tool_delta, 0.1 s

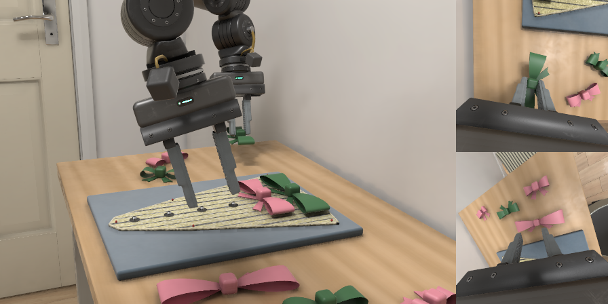R -17 221 575, 29 95 -12, -94 27 -19, 40. L 28 287 1104, 7 94 -33, -98 0 -21, 21. Camera 1114, 0 29 96, 100 -1 0

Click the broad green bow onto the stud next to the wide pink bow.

R500500500 L537510501501500498491
